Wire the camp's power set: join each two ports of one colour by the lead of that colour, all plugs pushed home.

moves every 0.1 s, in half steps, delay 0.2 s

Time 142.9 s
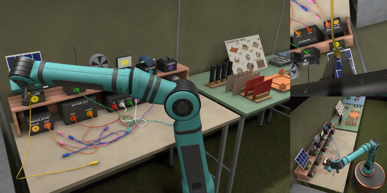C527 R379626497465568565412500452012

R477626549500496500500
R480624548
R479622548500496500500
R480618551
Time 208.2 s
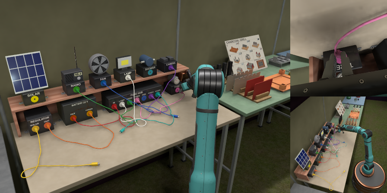C527 R563697661461567563415500447012

hold
hold
hold
hold
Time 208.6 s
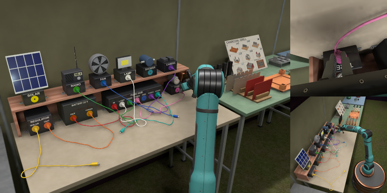C527 R563697661461567563415500447012

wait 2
R494498506499500502500
R488498511
R485498517
R484498518
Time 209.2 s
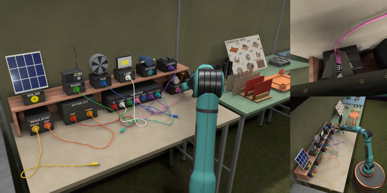C527 R562697662461567563415500447012

R486496519
R485496521
R482498524503500502500
R480500528507500504500
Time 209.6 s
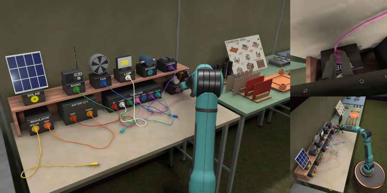C527 R560697665461567562415499447012

R482502524
R483502523510500504500
hold
R486502522
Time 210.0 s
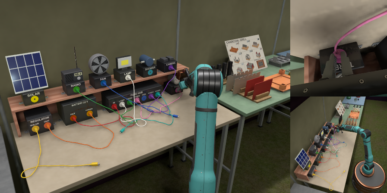C527 R559697666460567562415499447012

R491500514504502500500
R497498505503502499500
R498496499501500498500
R499496497
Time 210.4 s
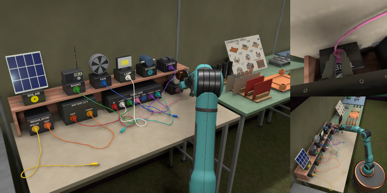C527 R559697666460567562415499447012

R499496497
R498496496502500501500
hold
hold
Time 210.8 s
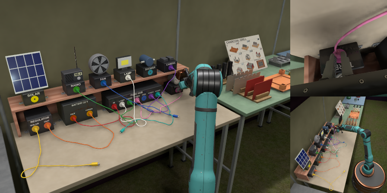C527 R559697666461568562415500447012

hold
hold
R499496497500500500516
hold
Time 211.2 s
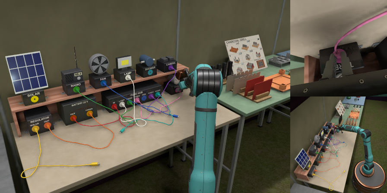C527 R559697666461567563415500447014

hold
hold
R500496496
R505490489
R509480477500498500500
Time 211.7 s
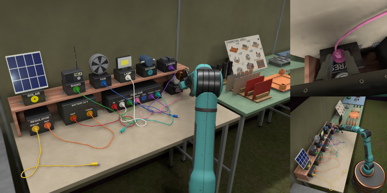C527 R560697666461567563415500447028

R515466457500496500500
R518452441500492500500
R515444424498484499500
R510440416498478499506
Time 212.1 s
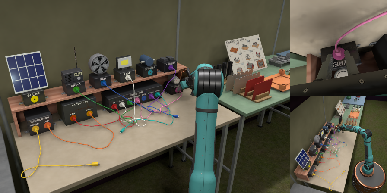C527 R562691659459567562417500445028

R501440409498470499500
R495438405498466499500
R492436401498464499500
R488434399497460497500
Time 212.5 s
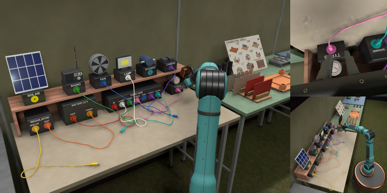C527 R563681644450568553427500432034

R484434397497458497500
R484434396497456497500
R482434394499456498500
R482434393499456498500
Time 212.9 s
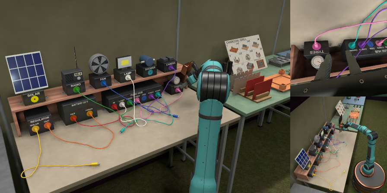C527 R561672629441569541443500418034

R479434393499454498500
R480434393496454497500
R479434393497454497500
R480434392497454497500
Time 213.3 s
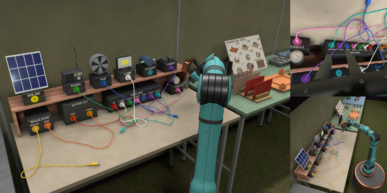C527 R558661611433570525466500406034

R479436396499454498500
R482442404500458498500
R486454425498466498500
R491466447498476498500
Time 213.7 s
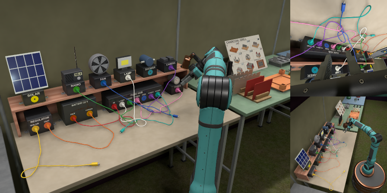C527 R555651594430571507491500400034

R495480470
hold
R498496494
hold
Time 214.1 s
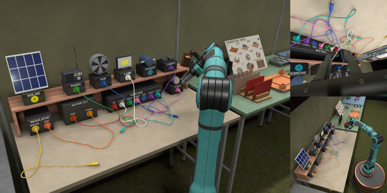C527 R554647588431572499501499400034

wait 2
R500498496500504500500
R500498492500512500500
R502498486500524500500
R504498482502536500500
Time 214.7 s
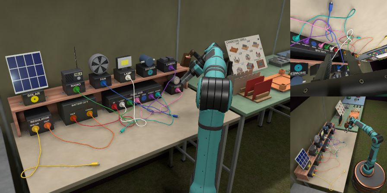C527 R554647587431572500499499400034

R505500480502544500500
R504500479502548500500
R505502481500548500500
R503502481500550500500
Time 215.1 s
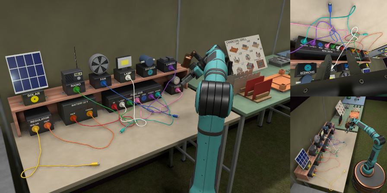C527 R555647585432572516476500403034

R505502482500550500500
R505502481502550499500
R505504484502550499500
R504504484502550499500
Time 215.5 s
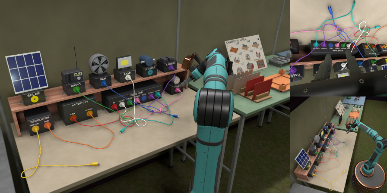C527 R555648582440572535449499414034

R504504485503550500500
R503504485503550500500
R503504486503550500500
R501504487500550500500
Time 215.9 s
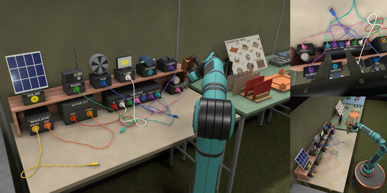C527 R556649580452571551426499432034

R501506488500550500500
R502506489500550500500
R502508489503550499500
R503508490503550499500
